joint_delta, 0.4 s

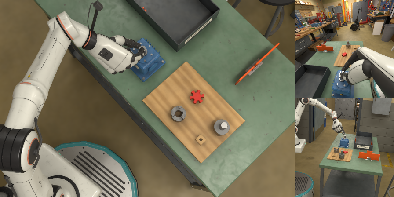R joints -29 18 101 152 -87 17, 661 86 166, 63 -13 -76, -26 -97 -4, 0, tips 21 55 176, 23 78 178, 9 63 90, -14 60 80, -31 59 72. Torso joints 411. Camera 330 -216 1311, 18 14 -97, 61 -79 0

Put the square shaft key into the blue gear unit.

R500504504495507504500t502518494i503484494m500500500r500500500l501500500
